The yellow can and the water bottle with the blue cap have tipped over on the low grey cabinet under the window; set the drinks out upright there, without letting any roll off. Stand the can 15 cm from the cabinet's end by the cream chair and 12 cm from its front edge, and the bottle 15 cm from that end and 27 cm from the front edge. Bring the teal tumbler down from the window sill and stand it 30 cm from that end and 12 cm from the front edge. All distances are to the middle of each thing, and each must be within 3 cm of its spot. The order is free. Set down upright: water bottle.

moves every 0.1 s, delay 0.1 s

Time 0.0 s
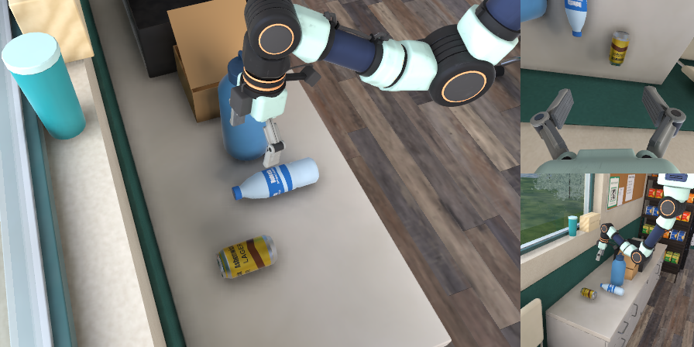C555 R498667380488599490553498415096e577635393

hold
B503504500
B509512500
B514518500
B513517500
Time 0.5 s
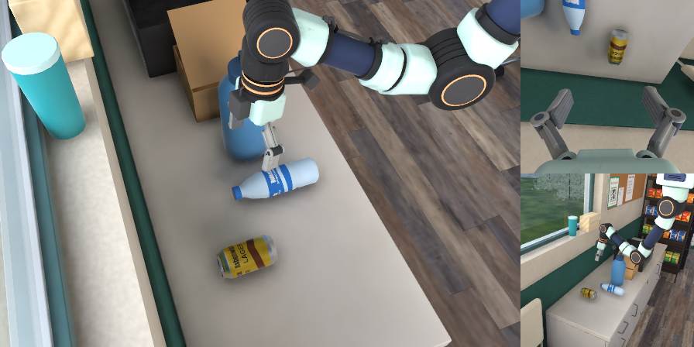C555 R497667375488599490553498415096e576635388

hold
hold
hold
hold
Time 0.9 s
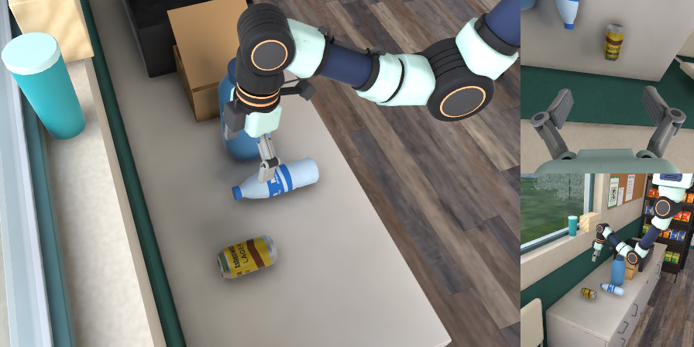C555 R496667373488599490553498415096e575635386

hold
R500500500502486501500
R500500500504470503500
R500500500505456505500
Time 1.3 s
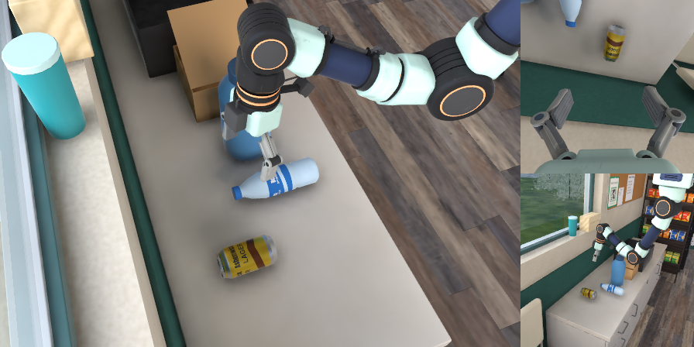C555 R496667373488599490570501428096e575635386

R500500500506449505500
R500500500507445506500
R500500500507444506500
R501500500507444505500
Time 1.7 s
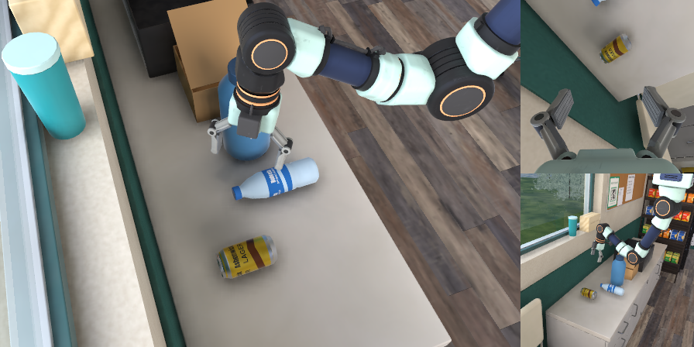C555 R496667373488599490599512497096e575635386

R500500500507445505500
R499500500507444506500
R500500500507444506500
R500500500507445506500
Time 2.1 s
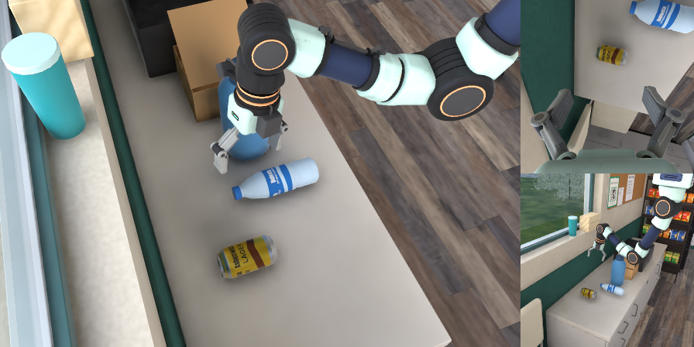C555 R496667373488599490568516571096e575635386

R500500500507446505500
R500500500507444505500
R500500501506449506500
R503500507502465506500
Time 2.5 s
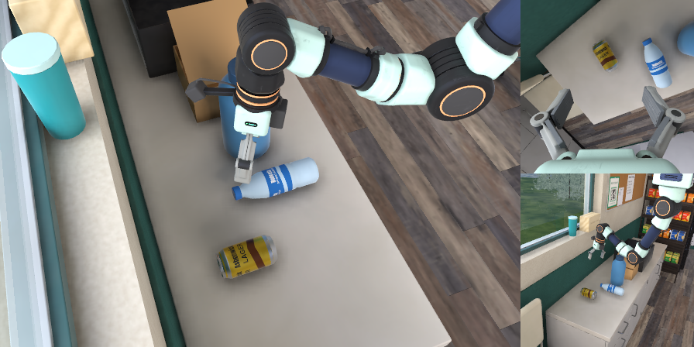C555 R496667373488599490497510599096e575635386

R507500515498483506500
R510499525494493508500
R514500531492495512500
R516499535492495515500
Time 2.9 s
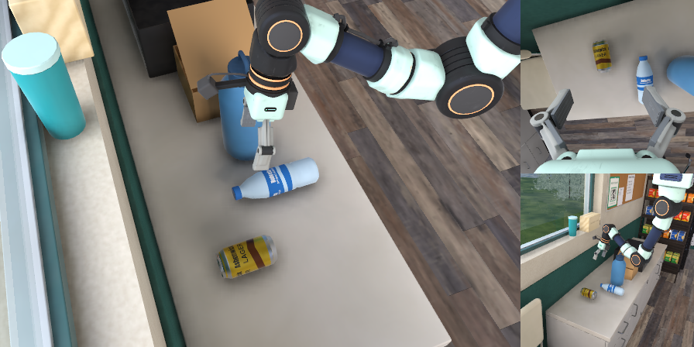C555 R500667382478595480477515596096e585639390

R515499534493496516500
R513499533496497517500
R513500533498498517500
R514500532500499517500
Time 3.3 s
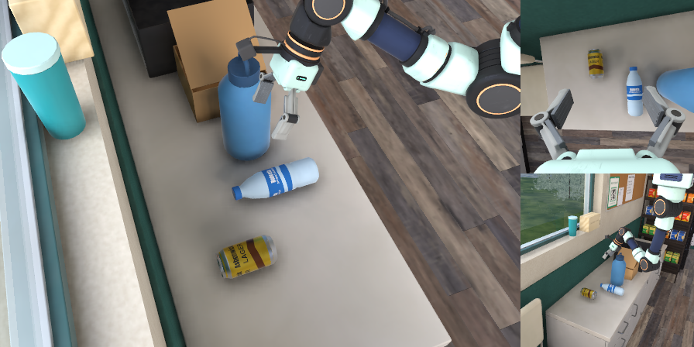C555 R506666396457586472468515593096e600641391

R512499530501500518500
R512499527503500517500
R510500524504500515500
R507500518503501510500
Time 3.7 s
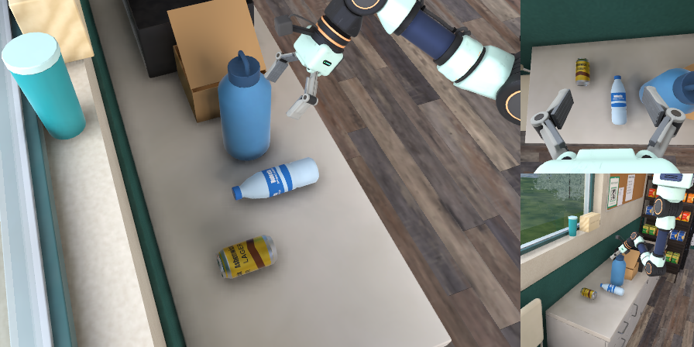C555 R511666408438574473464504593096e612642387

R505500513502501506500
hold
R501500502501500501500
hold
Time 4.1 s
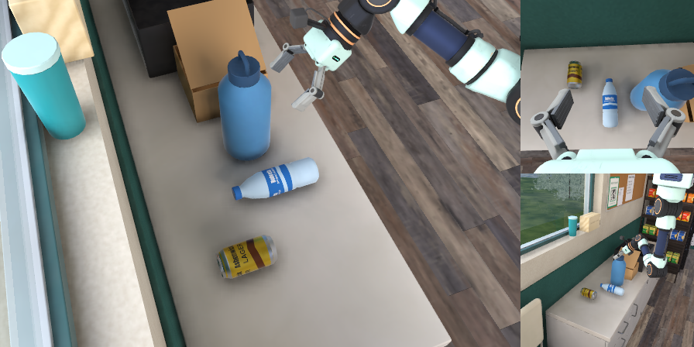C555 R513666411434571475465500594096e614641385

hold
hold
R500503500
R500507500e500507500
R500513500e500514500
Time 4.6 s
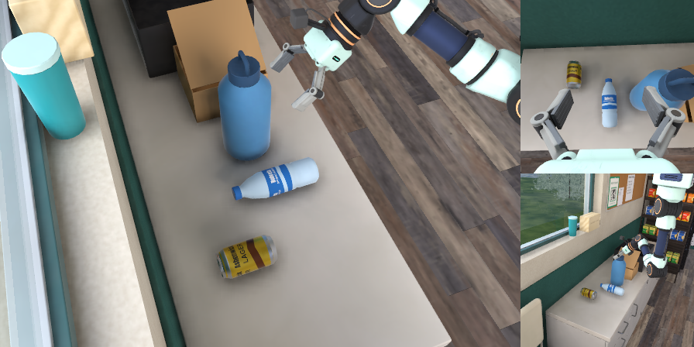C555 R513667411434571475465500594096e614642385

R500518500e500520500
R500522500e500521500
R500527500e501522499
R500526500e501521499
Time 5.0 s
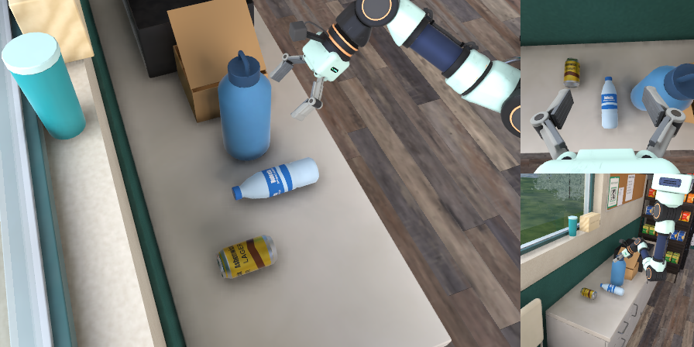C555 R513675411434571475465500594096e614651385

R500522500e501521499
R500520500e501521500
R500521500e501521500
R500520500e500521500
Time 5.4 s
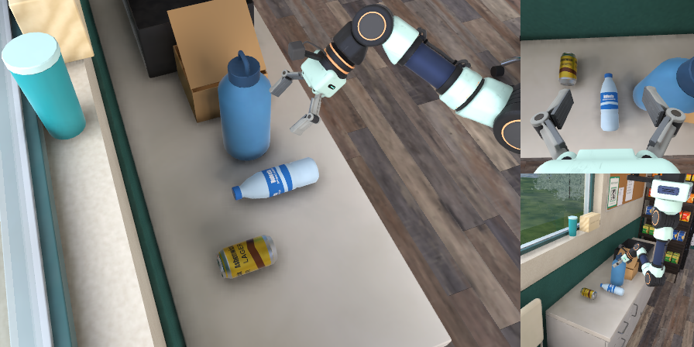C555 R513685411434571475465500594096e614660385

R500521500e500521500
R500520500e500521500
R500521500e500521500
R500521500e500522500
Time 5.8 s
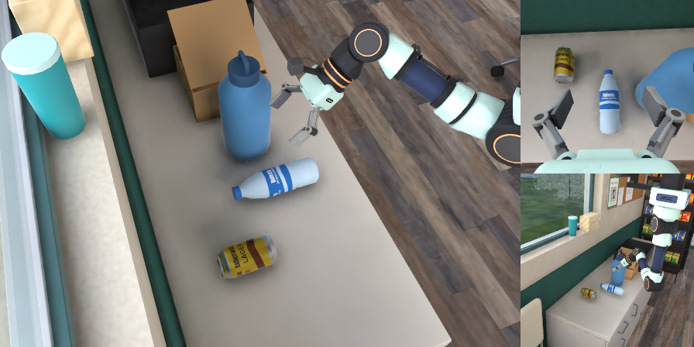C555 R513693411434571475465500594096e614668385

R500521500e500522500
R500521500e500522500
R500522500e500522500
R500523500e500522500
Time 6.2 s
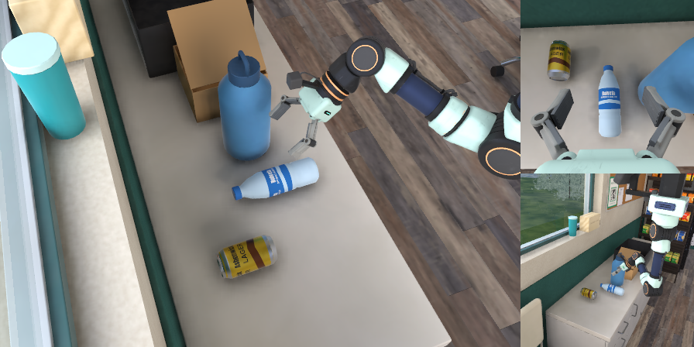C555 R513703411434571475465500594096e614678385

R500521500e500521500
R500521500e500521500
R500521500e500521500
R500520500e500521500
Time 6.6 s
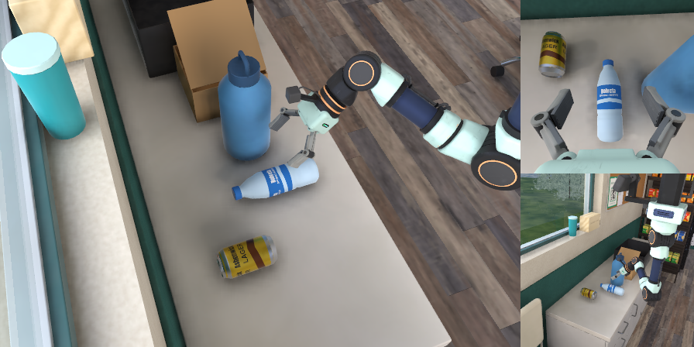C555 R513712411434571475465500594096e614687385

R500519500e500521500
R500517500e500522500
R500513500e499519501
R500507500e499511500
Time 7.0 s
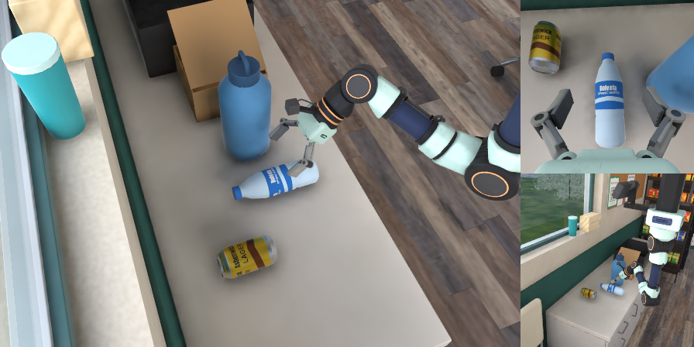C555 R513719411434571475465500594096e614695385

hold
hold
R499503500501500498500
R498504500502500495500
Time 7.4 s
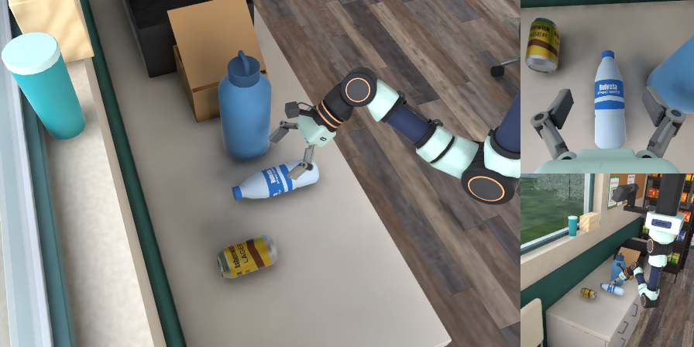C555 R513721411435572476465500594096e614696385

R497506499504500490500
R497508499505500485500
R497509499506500483500
R497508500507500482500
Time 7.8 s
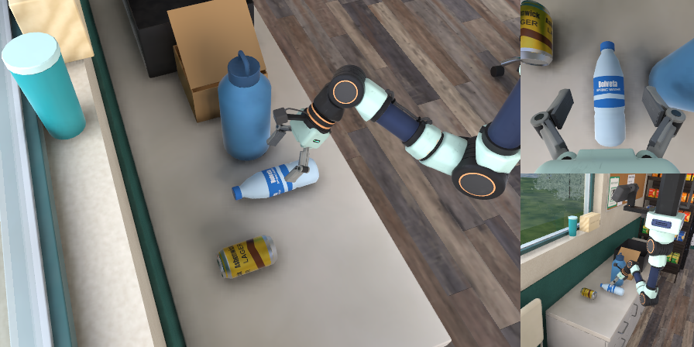C555 R512724411449584481465500594096e607696389

R498508500507500482500
R497508499507500482500
R497509499507500481500
R497508499506500482500
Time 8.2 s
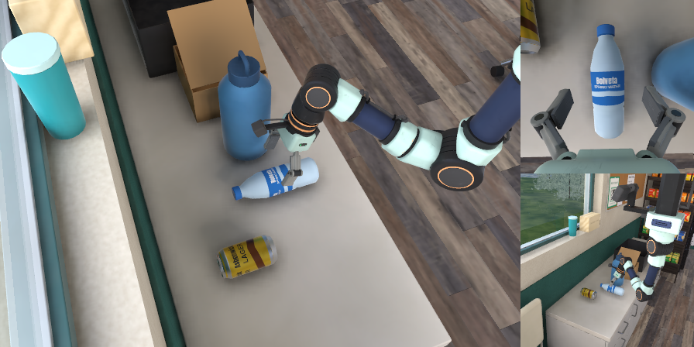C555 R511727411473596490465499594096e595695393

R498507500506501483500
R498506500506500485500
R498504499504500489500
R499503499503500492500
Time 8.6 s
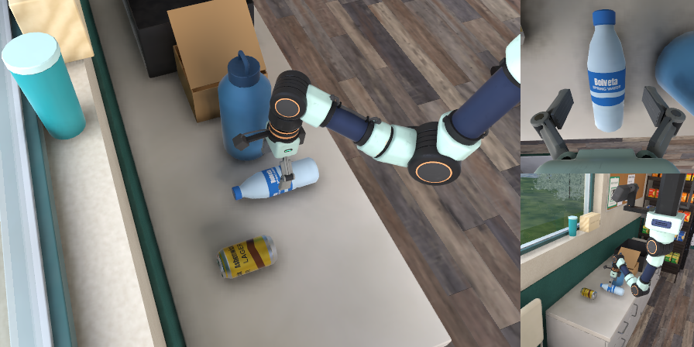C555 R509730411493600498465500594096e585693395

hold
hold
hold
hold
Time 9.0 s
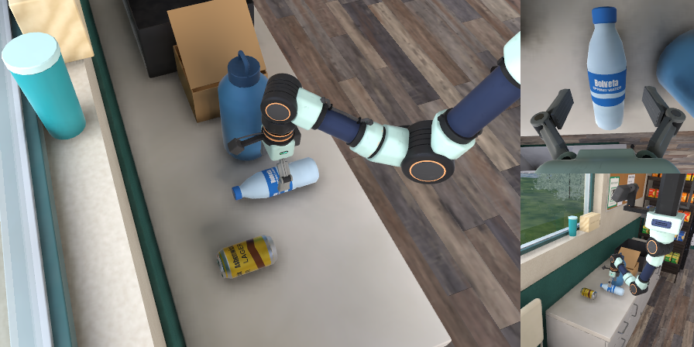C555 R510730410497600499465499594096e583693395

hold
R500506500501500497500
R501512501502500493500
R501518501504500488500
R502521501505500485500
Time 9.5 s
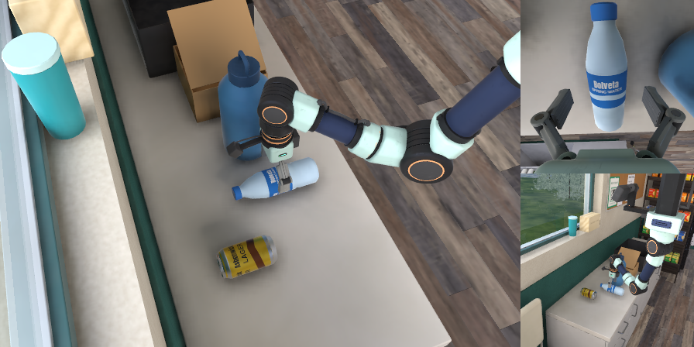C555 R510734411504600501465500594096e580691395

R502520500505500486500
R501518500505500488460
R501512500503500492460
R500508500502500495460
